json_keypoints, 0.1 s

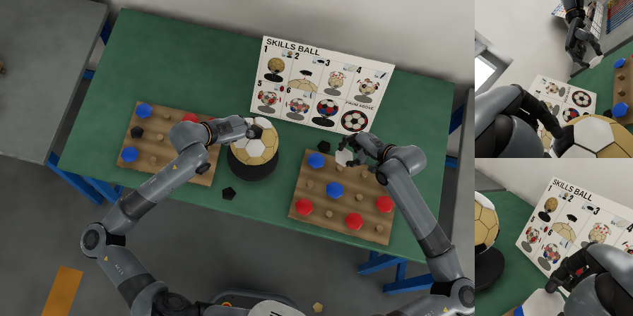R 614 -199 991, -15 39 -91, 93 37 0, 20, tips 16 22 123, 26 72 125, 6 45 64, -14 43 57. L 604 122 1065, 29 -18 -94, -42 86 -30, 13, tips 17 -25 123, 25 -66 124, 6 -44 75, -13 -40 66. Base. Camera 103 66 2334, 32 4 -95, 13 -99 0
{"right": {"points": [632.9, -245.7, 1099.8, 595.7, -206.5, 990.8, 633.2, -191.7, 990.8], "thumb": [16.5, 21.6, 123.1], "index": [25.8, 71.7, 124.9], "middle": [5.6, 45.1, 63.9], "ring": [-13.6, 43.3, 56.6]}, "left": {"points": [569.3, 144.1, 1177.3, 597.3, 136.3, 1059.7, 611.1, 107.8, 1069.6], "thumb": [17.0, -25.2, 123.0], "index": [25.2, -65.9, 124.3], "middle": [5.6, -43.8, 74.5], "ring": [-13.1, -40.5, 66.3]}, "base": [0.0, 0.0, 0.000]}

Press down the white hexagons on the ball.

{"right": {"points": [633.1, -246.2, 1099.4, 602.9, -204.3, 990.3, 626.4, -195.0, 990.3], "thumb": [17.6, 28.3, 122.1], "index": [25.7, 65.3, 123.8], "middle": [5.6, 45.1, 63.7], "ring": [-13.5, 43.3, 56.5]}, "left": {"points": [549.4, 176.9, 1157.3, 590.0, 150.7, 1046.3, 603.0, 125.1, 1061.9], "thumb": [17.1, -24.7, 123.3], "index": [25.5, -66.3, 124.6], "middle": [5.6, -43.7, 74.5], "ring": [-13.1, -40.6, 66.3]}}
